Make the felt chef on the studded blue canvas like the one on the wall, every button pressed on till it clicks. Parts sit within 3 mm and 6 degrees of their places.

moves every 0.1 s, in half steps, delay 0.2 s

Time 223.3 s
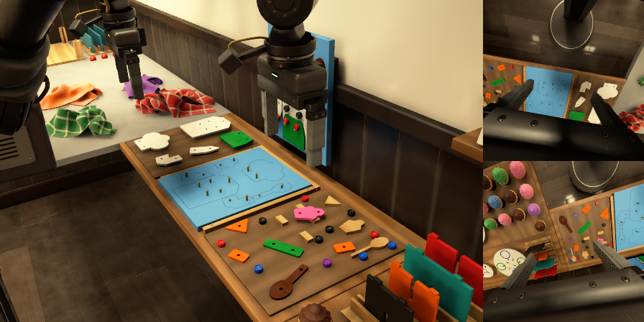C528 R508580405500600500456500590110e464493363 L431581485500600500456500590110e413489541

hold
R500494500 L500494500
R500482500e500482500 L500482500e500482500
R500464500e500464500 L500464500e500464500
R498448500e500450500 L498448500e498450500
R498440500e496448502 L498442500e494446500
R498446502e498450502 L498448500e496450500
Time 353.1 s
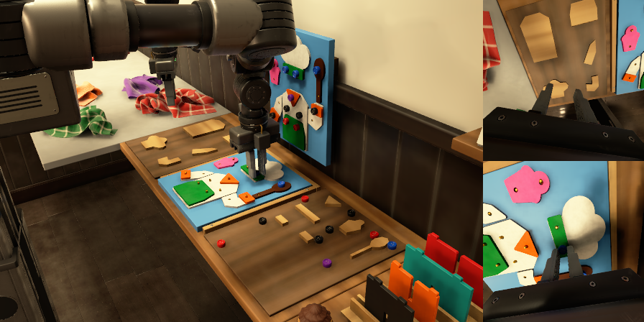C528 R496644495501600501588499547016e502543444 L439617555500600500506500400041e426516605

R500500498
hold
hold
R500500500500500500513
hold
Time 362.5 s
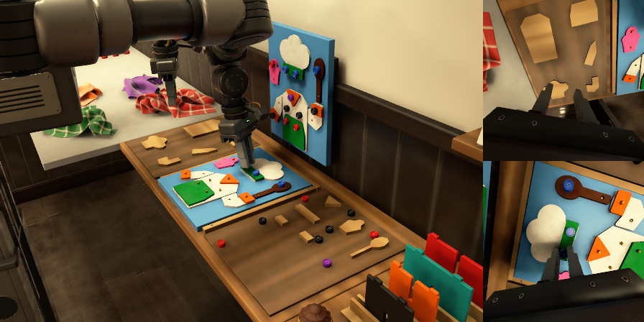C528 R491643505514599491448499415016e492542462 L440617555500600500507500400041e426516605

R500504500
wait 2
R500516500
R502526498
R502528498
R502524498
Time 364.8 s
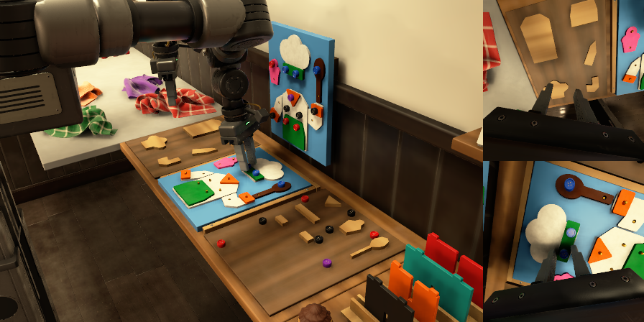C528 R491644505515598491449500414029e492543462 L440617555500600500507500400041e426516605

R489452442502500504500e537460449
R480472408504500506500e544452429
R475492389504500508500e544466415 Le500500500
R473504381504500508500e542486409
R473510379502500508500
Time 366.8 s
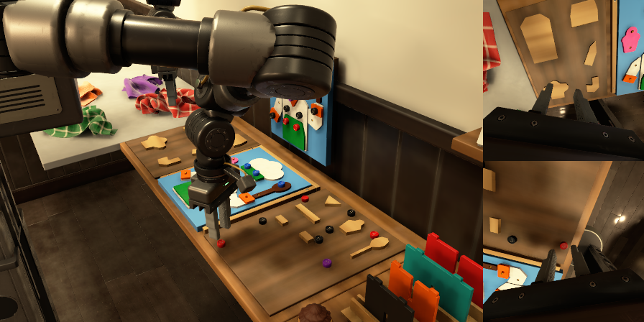C528 R475641437500600500449500414029e509542395 L440617555500600500507500400041e426516605

R500530502
R500538502
R500534500
R500522498500498500500
hold
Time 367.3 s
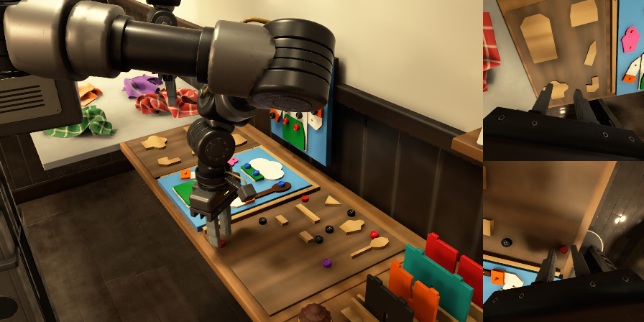C528 R476647437500600500449500414029e508546395 L440617555500600500507500400041e426516605

hold
R500500500
hold
R500500500500500500471
hold
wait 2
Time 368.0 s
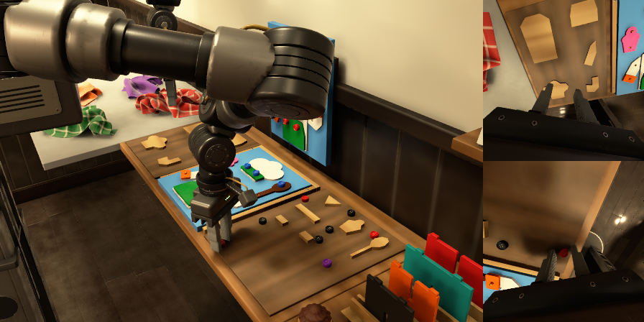C528 R476649437500600500450500414029e508548394 L440617555500600500507500400041e426516605

hold
hold
R500486500
R500462500
R502442514
R503432540
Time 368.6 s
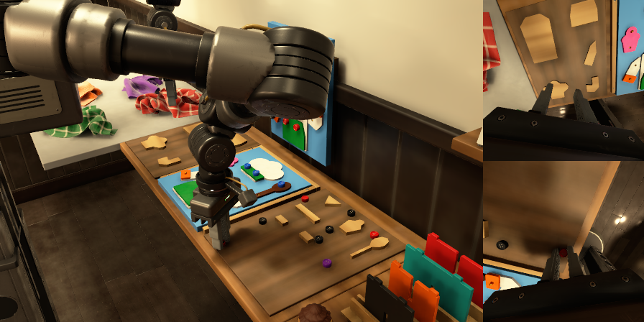C528 R476648437500600500450500414016e508548394 L440617555500600500507500400041e426516605

R504444574
R506470602e506468608
R509494618e501486616
R509504622
R509504622
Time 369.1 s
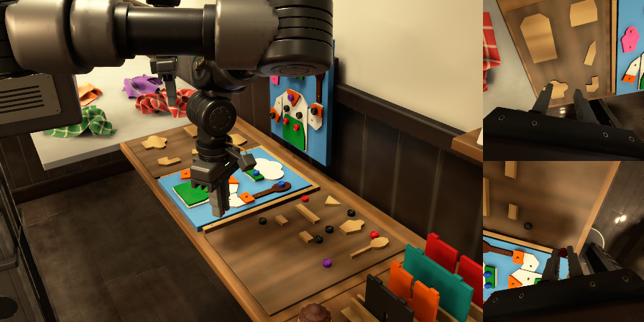C528 R476636449500600500450500414016e510537407 L440617555500600500507500400041e426516605

R509502622
R507502620
R507504622e470502599
R507504622
R509504622
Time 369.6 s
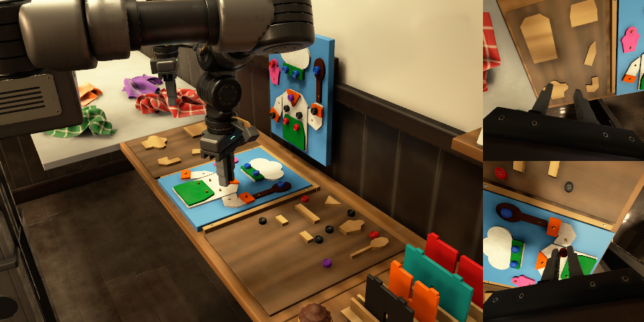C528 R478636479500600500450500414016e506538434 L440617555500600500506500400041e426516605

R509504620
R509502618
R508506604
R506512580
R505522550
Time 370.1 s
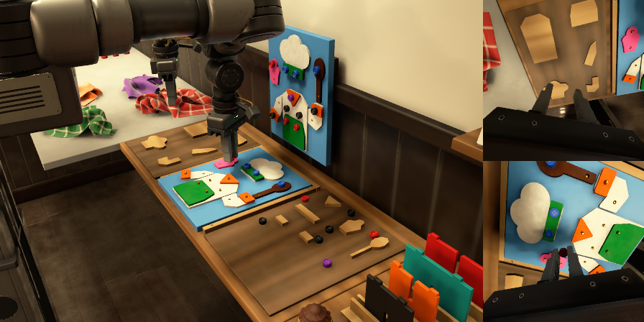C528 R480637505500600499450499414016e496539457 L440617555500600500507500400041e426516605

R503526522
R502522506
R500512498
R500504498
hold
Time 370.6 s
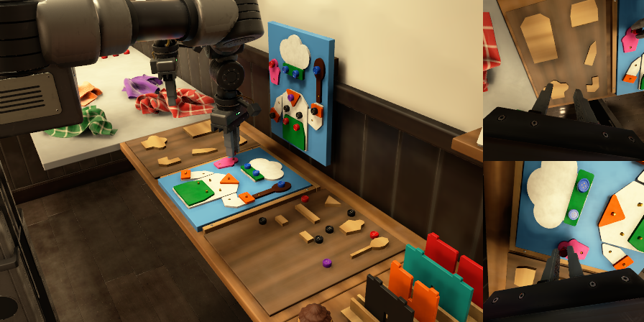C528 R481642520500600500450500414016e488544467 L440617555500600500506500400041e426516605

R500500500
hold
hold
R502502500
R502506500
R500512500
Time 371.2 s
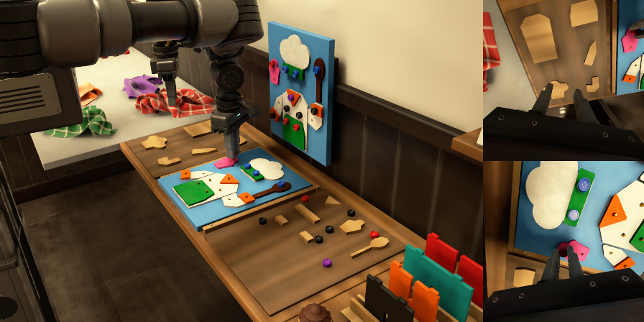C528 R481643520500600500450500414016e488544467 L440617555500600500507500400041e426516605

R500514500
R500512500
hold
hold
hold
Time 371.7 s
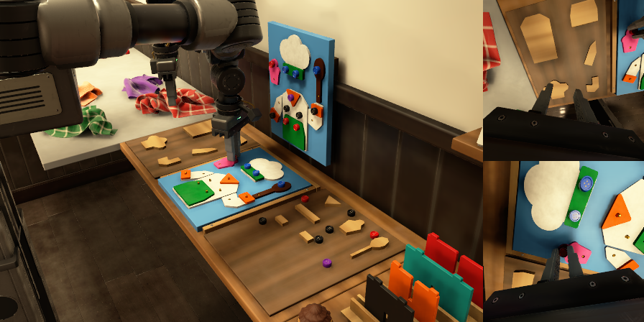C528 R481645520500600500450500414016e488546467 L440617555500600500507500400041e426516605

R500516500
R500526498
R500528498
R500524498
R500514498e498502502
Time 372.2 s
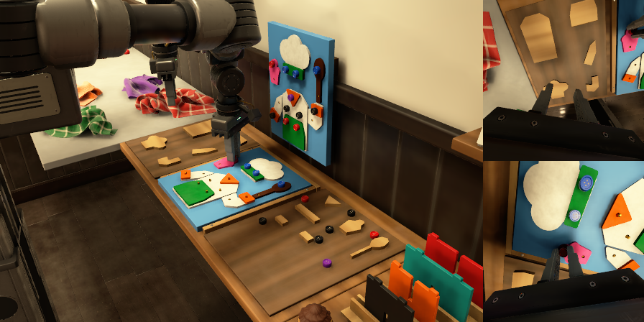C528 R481645520501600500450501414016e487546467 L439617555500600500506500400041e426516605

R500504498e500494502
R500502498
hold
hold
hold
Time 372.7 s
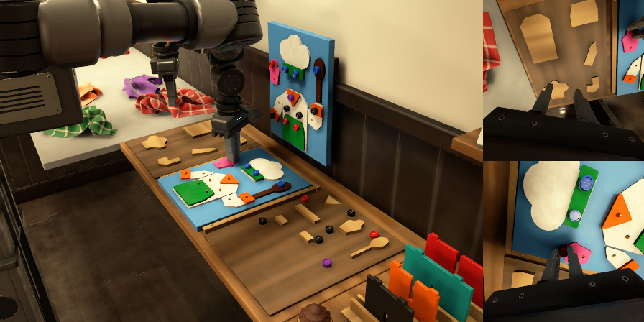C528 R481645520500600500450500414016e487545467 L440617555500600500507500400041e426516605

hold
R500500500500500502513
hold
hold
hold
R500488498
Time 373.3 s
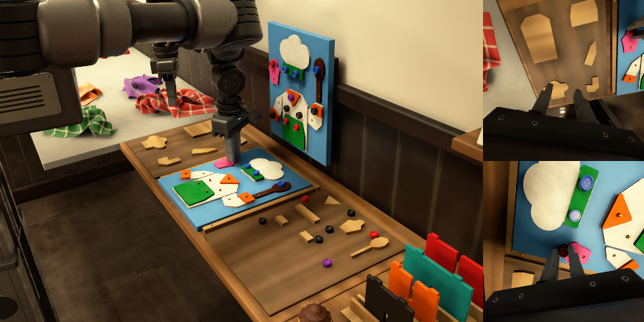C528 R481645520500600500450500414026e488545467 L440617555500600500507500400041e426516605

R500466498
R508450482500498500500
R521450454498494500500
R534464423500490500500
R542484401500486500500
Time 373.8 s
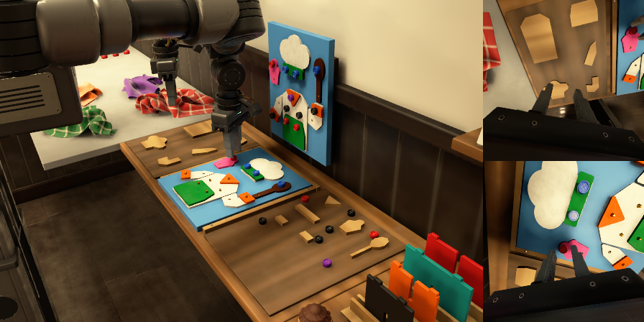C528 R481640519500600500450500413029e490541466 L440617555500600500506500400041e426516605

R546498393500484500500
R545504391498484500500e544482407
R546504395500486500500e540482405
R546504395500486500500e536484405
R544504393500484500500
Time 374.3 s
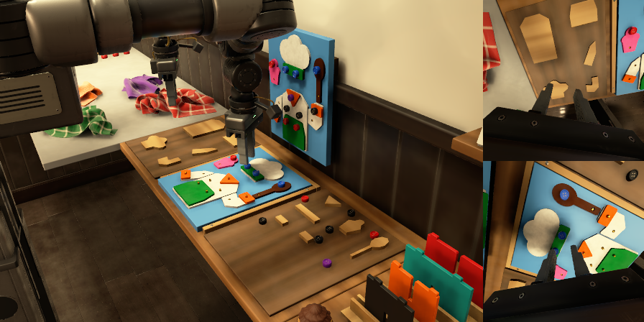C528 R491636497500600500460500408029e502536445 L440617555500600500506500400041e426516605

R546500393500484500500
R545504391500484502500
R546506393498486502500
R546504395498486500500e508488406
R546502395500484500500
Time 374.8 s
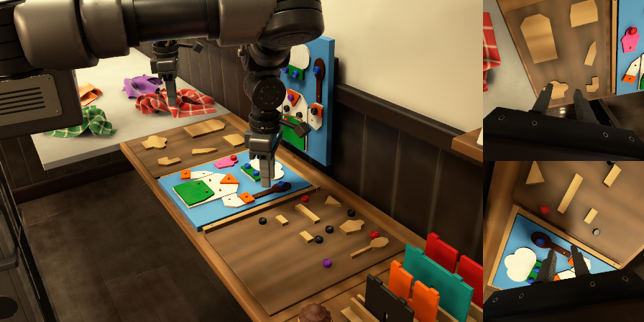C528 R503636471500600501472500404029e509532421 L440617555500600500507500400041e426516605

R546502395500484500500e498502396
R546504395500484500500e494508398
R546504393500486500500
R546504393500486500500e482506406
R544504397500486500500e478510410
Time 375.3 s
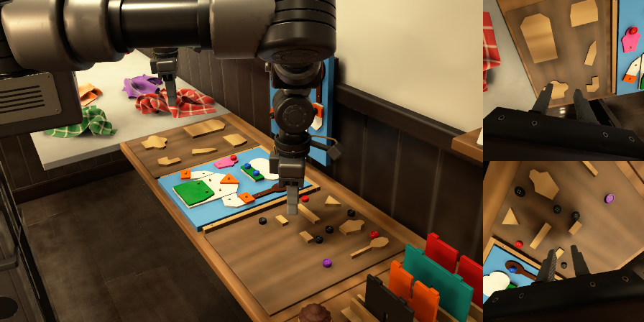C528 R513637448499600500484500401029e510532396 L440617555500600500506500400041e426516605

R542506403500486498500
R534510421500488498500
R521518450
R509520478498496500500
hold
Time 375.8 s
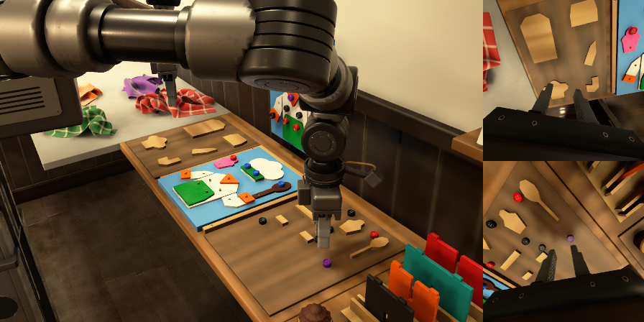C528 R525639421500600500497500400029e505533376 L440617555500600500507500400041e426516605

hold
hold
hold
hold
R500516498
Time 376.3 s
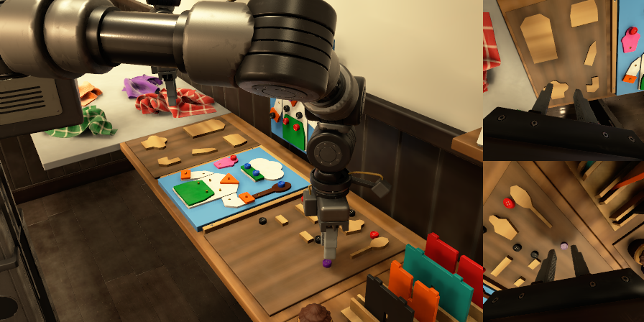C528 R526641419500600500498500400029e505534375 L440617555500600500507500400041e426516605

R500532500
R498540500502500500500e498534500
R498536500e496538496
R500522498e494528492
hold
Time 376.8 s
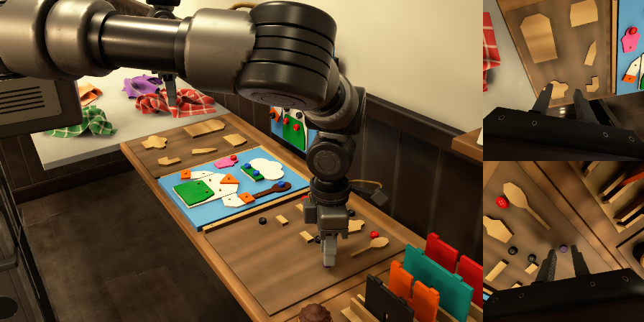C528 R526646419500600500498500400029e505538376 L440617555500600500507500400041e426516605

R500500500
hold
hold
R500500500500500500471
hold
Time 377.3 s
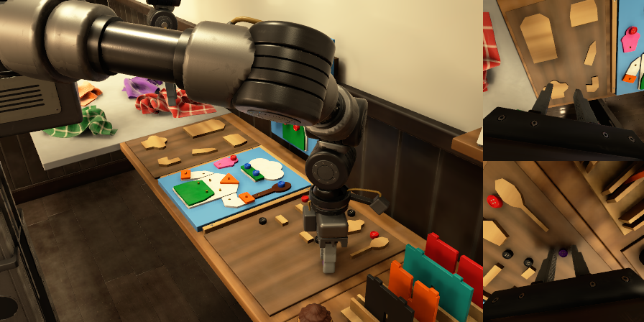C528 R526649418500600501498501400029e504542375 L440617555500600500506500400041e426516605

hold
hold
hold
hold
R500488500
R500466500
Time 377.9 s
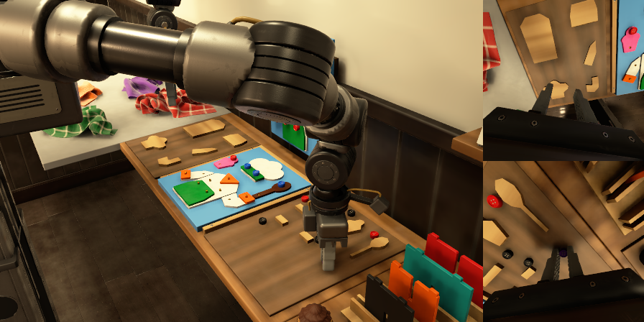C528 R526649418500600501498501400016e504542375 L440617555500600500507500400041e426516605

R494442510
R483426528
R465438553
R452466577
R442492593e524500571
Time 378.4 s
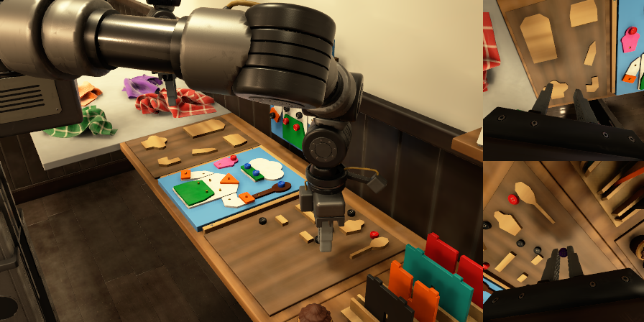C528 R524638421500600501498501400016e504536373 L440617555500600500507500400041e426516605

R440502599e524504581
R438502599
R438502597
R436502600
R438502599
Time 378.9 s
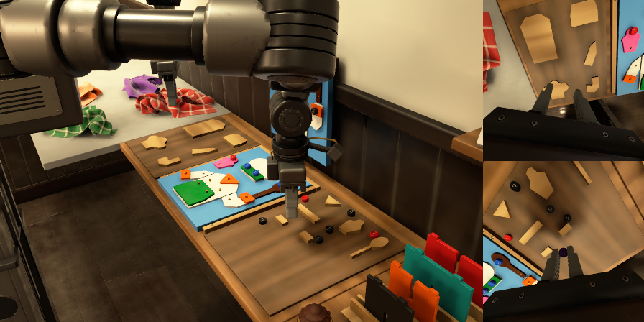C528 R511636441500600500498500400016e508535389 L440617555500600500507500400041e426516605

R438502599
R438502599e498506606
R438502597
R438500597
R440500595
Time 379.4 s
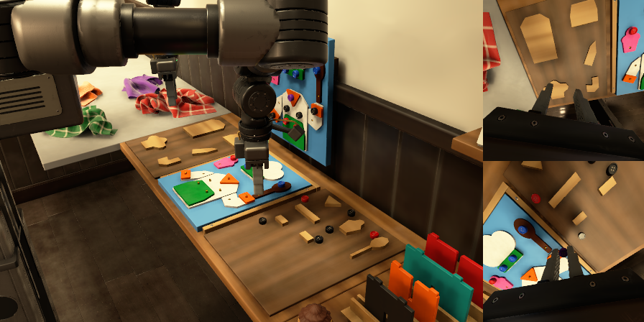C528 R496636465500600500498500400016e510539413 L440617555500600500507500400041e426516605

R442500593
R448506581
R461514561
R477522537
R490526516500500500500
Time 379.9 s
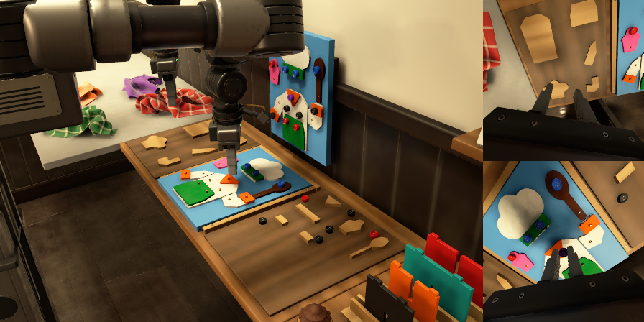C528 R480637490500600500498500400016e504542438 L440617555500600500506500400041e426516605

R498522504
R500512500
hold
hold
hold
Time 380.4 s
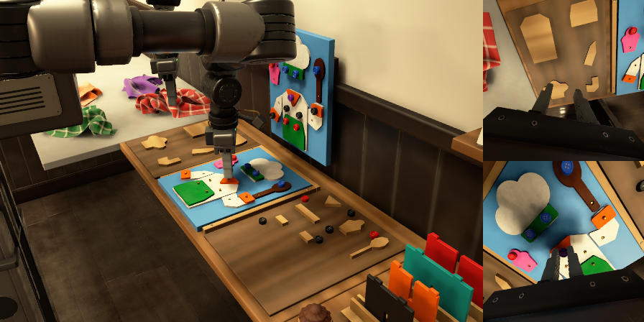C528 R478642493500600500498500400016e502546444 L440617555500600500506500400041e426516605

hold
hold
R502502498
R502504500
R500510500
R500514500
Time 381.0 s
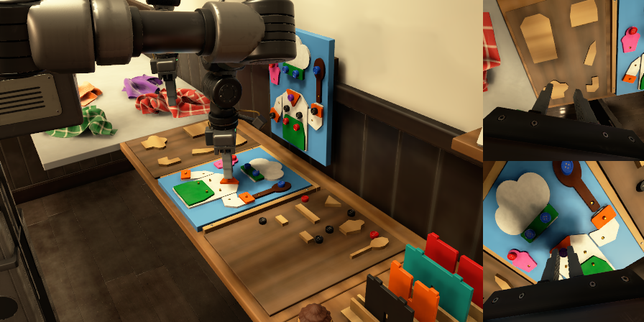C528 R478642493500600500498500400016e502546444 L440617555500600500507500400041e426516605

R500512500
hold
hold
R500516498
R500526498
R500528498
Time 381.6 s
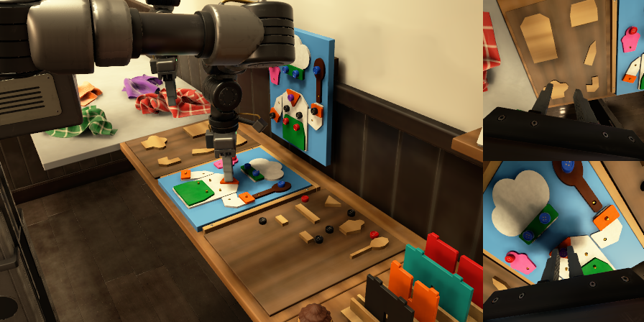C528 R478644493500600500499500400016e501548444 L440617555500600500507500400041e426516605

R502524498
R502514498
R502502498
R502500498
hold
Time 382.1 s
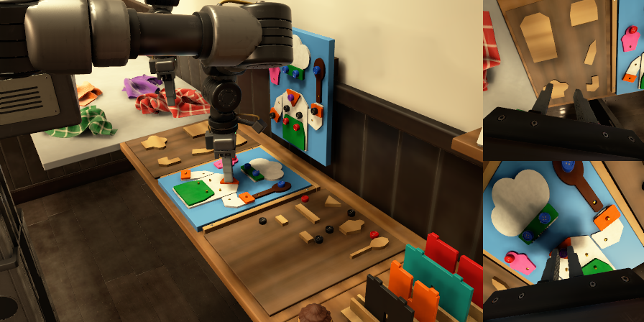C528 R478644493500600500499500400016e501548444 L439617555500600500507500400041e426516605

hold
hold
hold
R500500498500500500514
hold
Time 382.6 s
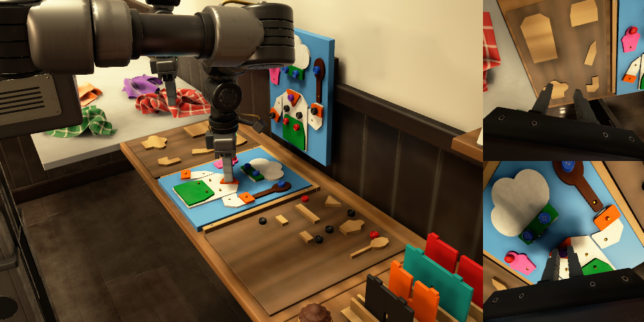C528 R478644493500600500499500400016e501548444 L440617555500600500507500400041e426516605

hold
R500500500
R500486500
R500462500e504466502
R516446486500498500500
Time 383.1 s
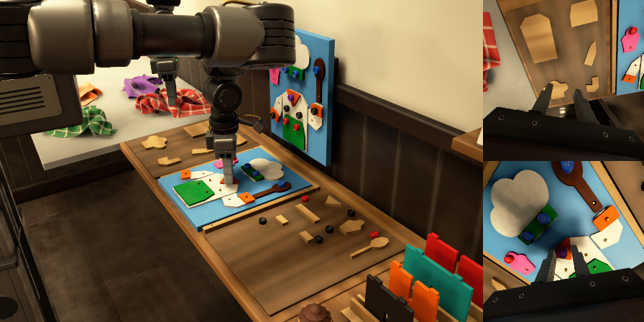C528 R478644493500600500499500400030e501548444 L440617555500600500507500400041e426516605

R543452459500492500500
R568472432500488500500
R584490418500486500500
R590504412500484500500
R590508414500484500500
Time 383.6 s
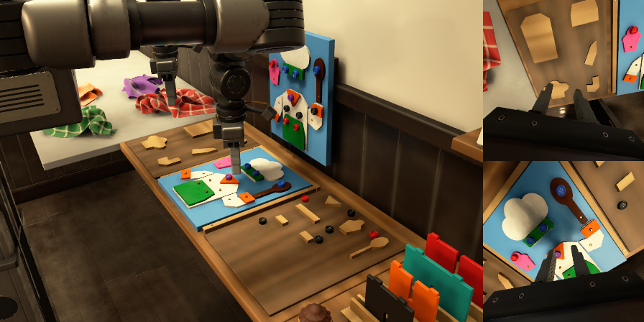C528 R486635487500600500503500400030e506539435 L440617556500600500506500400041e426516605

R588508416500484500500
R588506416500486500500e508488420
R590508414500484500500e504482426
R588508414500484500500e500490430
R588508414500484500500e499492438
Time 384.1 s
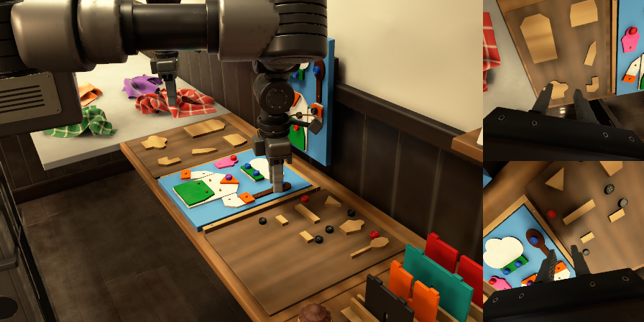C528 R508636466500600500516500401030e510537413 L440617555500600500507500400041e426516605

R584508416500486500500
R570512434500488498500
R543522459
R520522482500496500500
hold
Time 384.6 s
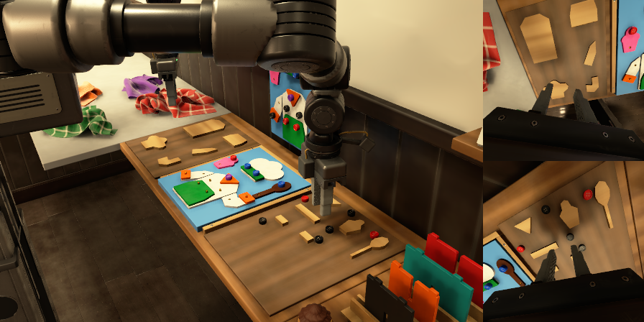C528 R528638446499600501528501404030e510535398 L440617555500600500506500400041e426516605

R502504498
hold
hold
hold
R498516502498500498500
R498530504
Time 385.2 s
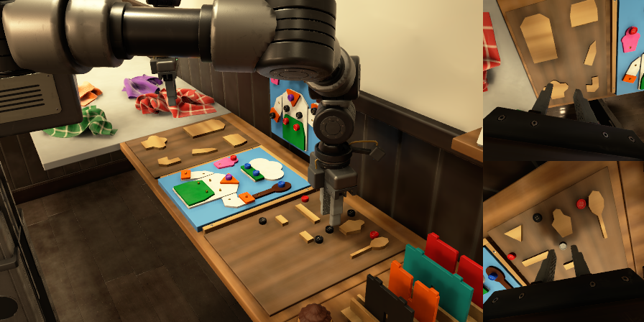C528 R531641444499600501530501405030e510537398 L440617555500600500506500400041e426516605

R498538502
R500532502
R500522500
hold
hold
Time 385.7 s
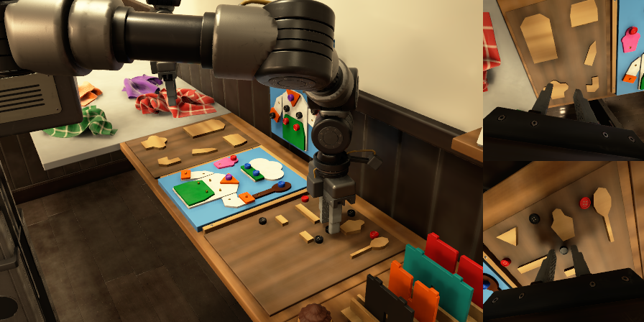C528 R531648444500600500530500405030e509541400 L440617555500600500507500400041e426516605

hold
hold
R500500500500500500471
hold
hold
hold
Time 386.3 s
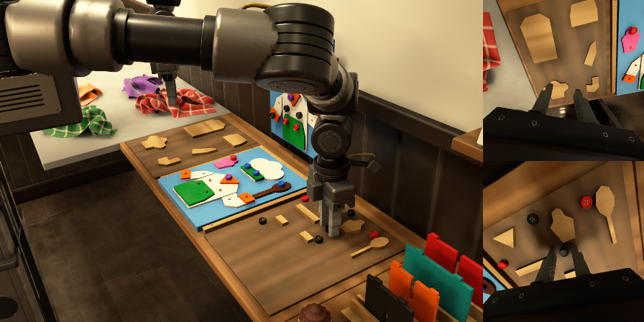C528 R531649444500600500530500405029e509542400 L440617555500600500507500400041e426516605

R500494500
R500474500
R496452504
R480436516
R457434533
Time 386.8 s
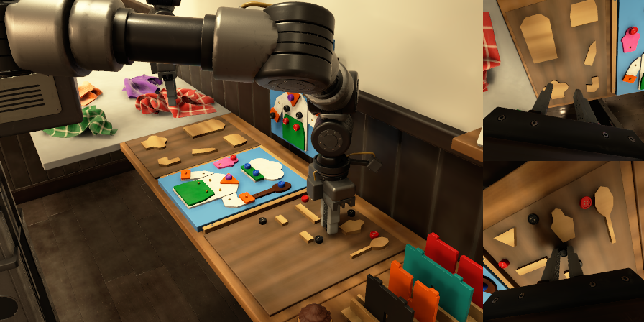C528 R531647444500600500530500405016e509541400 L440617555500600500507500400041e426516605

R433454552
R416482566e503492540
R406502574e503506560
R406506576e502510568
R408504576e498514572
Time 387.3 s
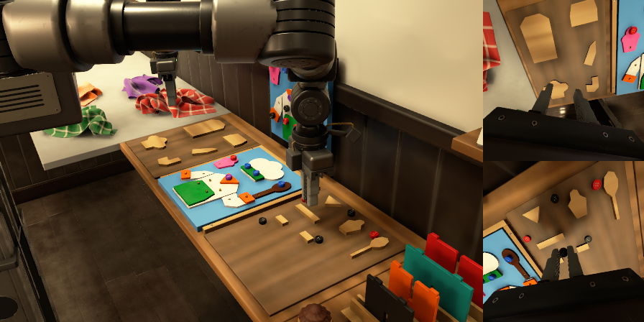C528 R519635453501600500530500405016e510534402 L440617555500600500507500400041e426516605

R406504574e494516580
R406502574e490516584
R404506574e486520590
R406504574e482516590
R408502576
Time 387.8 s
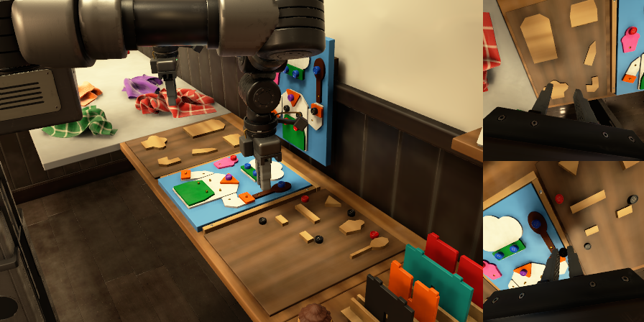C528 R496637471500600500530499405016e509537421 L440617555500600500506500400041e426516605

R406502574
R410504570
R429510556
R451518539
R474526521
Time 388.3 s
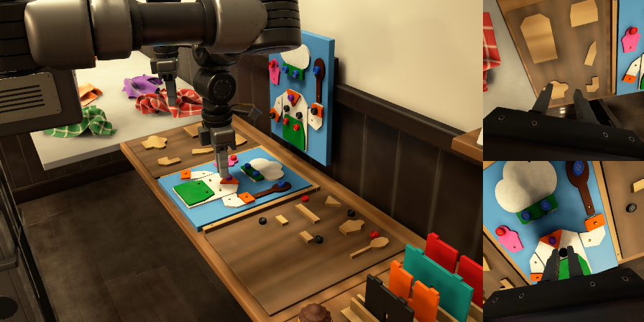C528 R473638489500600499530499405016e502542444 L440617555500600500507500400041e426516605

R488528506
R498518500
hold
hold
R500500500
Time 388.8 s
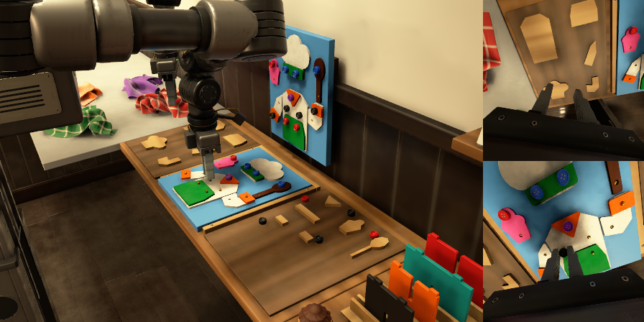C528 R466643494500600499530500405016e498547451 L440617555500600500506500400041e426516605

hold
hold
hold
R502502500502500500500
R502504500
R502510500
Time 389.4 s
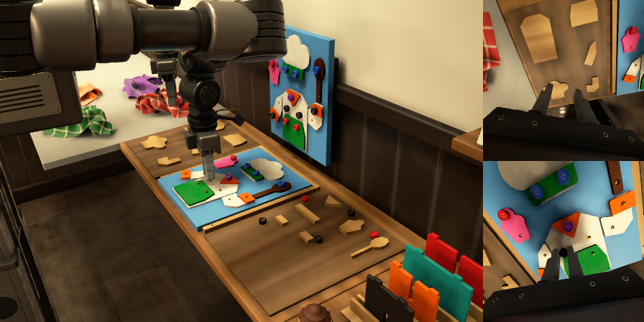C528 R466643494500600500530500405016e498547451 L440617555500600500507500400041e426516605

R500516500
hold
hold
hold
R500502500
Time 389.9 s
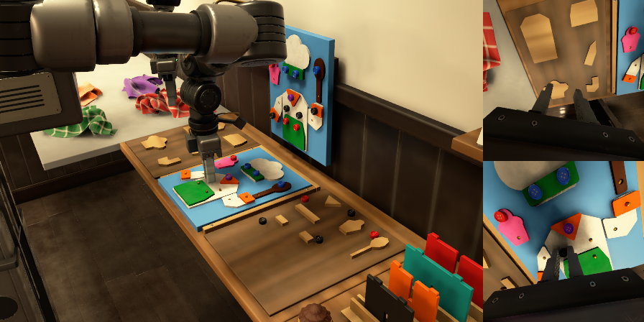C528 R467645494500600500530500405016e498549450 L440617555500600500507500400041e426516605

hold
R500508500
R500520500
R500526500
R500528500
R500520500
R500508500
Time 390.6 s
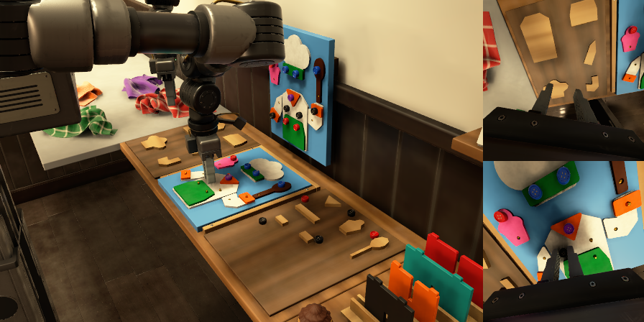C528 R467645494501600501530500405016e498549450 L439617555500600500506500400041e426516605

R500500500
hold
hold
hold
hold
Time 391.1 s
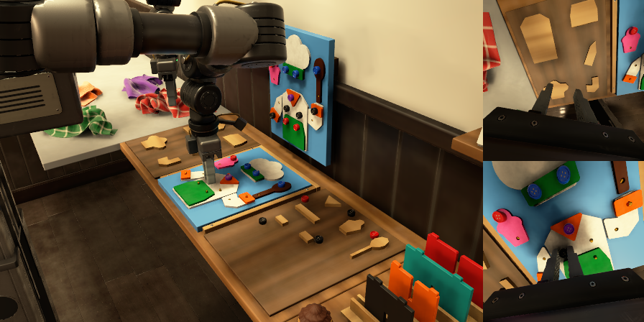C528 R467646494500600500530500405016e498549450 L440617555500600500507500400041e426516605

R500500500500498500510
R500500500500498500508
R500500500500500500500
hold
R500496498
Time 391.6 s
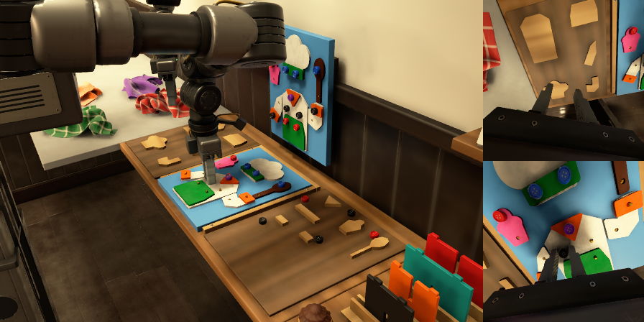C528 R467646495500600500531500405024e498549450 L440617555500600500507500400041e426516605

R500480498
R502460496e508464498
R517450478
R535452451
R552472429
